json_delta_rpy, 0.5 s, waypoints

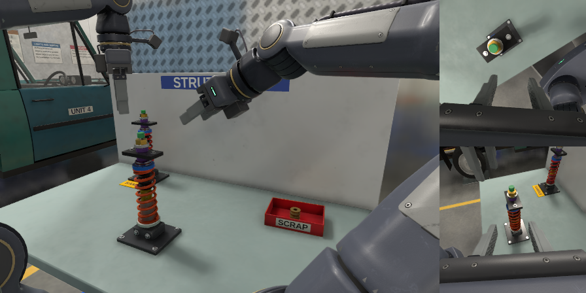R 402 23 371, 26 81 -53, 95 -31 0, 52. L 402 208 383, 1 0 -100, -73 -69 0, 51. Base. Camera -92 -199 455, 91 32 -27, 33 -95 -1

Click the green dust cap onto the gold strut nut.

{"right": {"position": {"x": 0.0, "y": 0.5, "z": -0.2}, "rotation": {"roll": -0.2, "pitch": -0.1, "yaw": 0.0}}, "left": {"position": {"x": -57.4, "y": -1.8, "z": 9.5}, "rotation": {"roll": -0.2, "pitch": 0.1, "yaw": -0.2}}, "base": {"forward": 0.0, "left": 0.2, "turn_left": 0.0}}
